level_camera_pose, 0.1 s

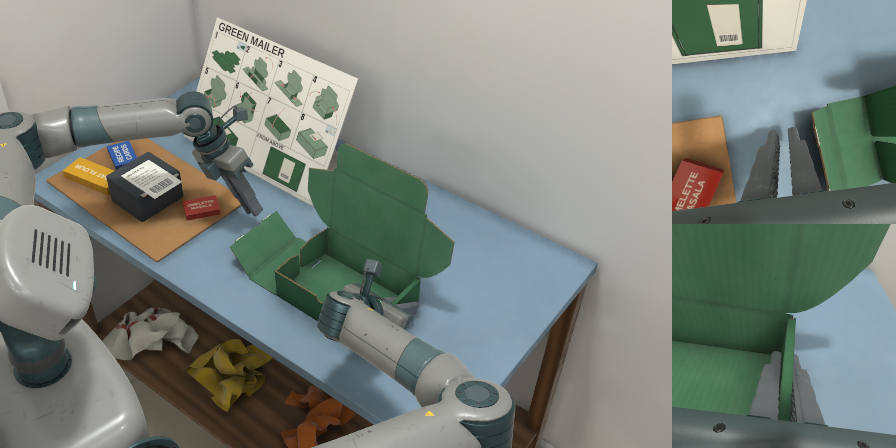R 143 1214 1092, 51 59 62, 78 -1 -63, 9. L -177 1182 1345, 38 92 -2, 69 -30 -66, 13. Base. Camera 1237, 0 67 74, 100 0 0
R536803523551559562578499437009 L456795586538592498569470434013 B500500500

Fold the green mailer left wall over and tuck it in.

R537807524554553566577499437009 L455801588539592499569470434013
